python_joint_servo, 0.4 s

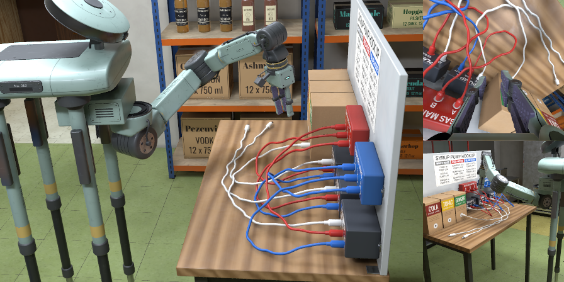R joints -56 112 62 95 -104 -111 -76, 710 50 246, 18 10 -98, -50 87 -1, 30. Torso joints 610. Base. Camera 581 -1541 889, -6 90 -42, 100 5 -5
arm.servo_j([-0.982, 1.951, 1.080, 1.664, -1.819, -1.933, -1.318])
arm.gripper.move(0.030)
torso.move(0.610)
base.move(0.000, 0.000, 0.000)

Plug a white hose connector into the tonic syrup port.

arm.servo_j([-1.211, 1.939, 1.099, 1.706, -1.821, -1.895, -1.277])
arm.gripper.move(0.056)
torso.move(0.609)
